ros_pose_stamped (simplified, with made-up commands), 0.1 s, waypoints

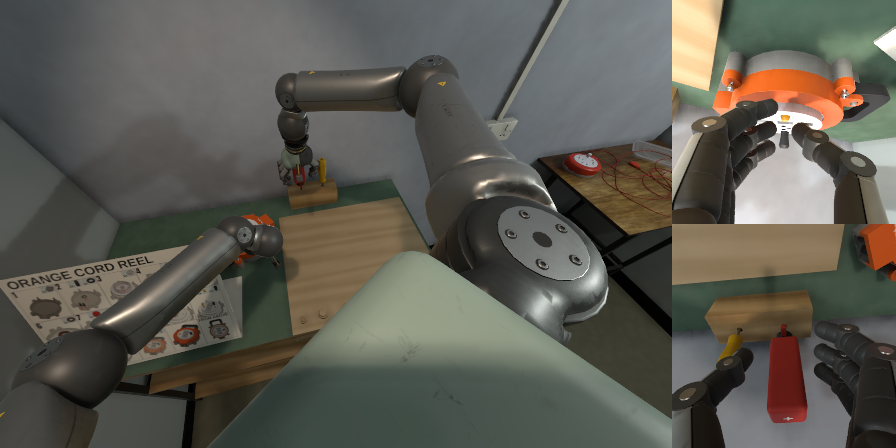R 639 -427 995, 26 -16 -95, 54 84 0, 58, tips 0 -39 145, 23 37 147, 0 37 147, -23 37 147. L 597 -187 901, 66 -7 -74, 9 100 -1, 14, tips 0 17 145, 23 -15 147, 0 -15 147, -23 -15 147. Base. Head -46 52. Camera 109 -57 1539, 43 -44 -79, -72 -70 0
right_pose: {position: {x: 0.6389, y: -0.4267, z: 0.9953}, orientation: {x: 0.278, y: 0.948, z: -0.041, w: 0.150}}
right_gripper: {position: 0.0579}
right_thumb: {thumb_x: 0.0000, thumb_y: -0.0391, thumb_z: 0.1453}
right_index: {index_x: 0.0230, index_y: 0.0366, index_z: 0.1467}
right_middle: {middle_x: 0.0000, middle_y: 0.0365, middle_z: 0.1466}
right_ring: {ring_x: -0.0230, ring_y: 0.0371, ring_z: 0.1468}
left_pose: {position: {x: 0.5975, y: -0.1871, z: 0.9005}, orientation: {x: 0.038, y: 0.933, z: -0.022, w: 0.357}}
left_gripper: {position: 0.0135}
left_thumb: {thumb_x: 0.0000, thumb_y: 0.0165, thumb_z: 0.1448}
left_index: {index_x: 0.0230, index_y: -0.0147, index_z: 0.1466}
left_middle: {middle_x: 0.0000, middle_y: -0.0147, middle_z: 0.1466}
left_ring: {ring_x: -0.0230, ring_y: -0.0147, ring_z: 0.1466}
base: {forward: 0.0000, left: 0.0000, turn_left: 0.000}
head: {pan: -0.798, tilt: 0.902}

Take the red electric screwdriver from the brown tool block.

right_pose: {position: {x: 0.6437, y: -0.4293, z: 0.9910}, orientation: {x: 0.277, y: 0.948, z: -0.042, w: 0.150}}
right_gripper: {position: 0.0576}
right_thumb: {thumb_x: 0.0000, thumb_y: -0.0388, thumb_z: 0.1452}
right_index: {index_x: 0.0230, index_y: 0.0355, index_z: 0.1467}
right_middle: {middle_x: 0.0000, middle_y: 0.0355, middle_z: 0.1466}
right_ring: {ring_x: -0.0230, ring_y: 0.0366, ring_z: 0.1467}
left_pose: {position: {x: 0.5978, y: -0.1875, z: 0.9005}, orientation: {x: 0.042, y: 0.933, z: -0.022, w: 0.356}}
left_gripper: {position: 0.0140}
left_thumb: {thumb_x: 0.0000, thumb_y: 0.0169, thumb_z: 0.1449}
left_index: {index_x: 0.0230, index_y: -0.0154, index_z: 0.1466}
left_middle: {middle_x: 0.0000, middle_y: -0.0154, middle_z: 0.1466}
left_ring: {ring_x: -0.0230, ring_y: -0.0154, ring_z: 0.1466}
base: {forward: 0.0002, left: 0.0003, turn_left: 0.000}
head: {pan: -0.786, tilt: 0.902}
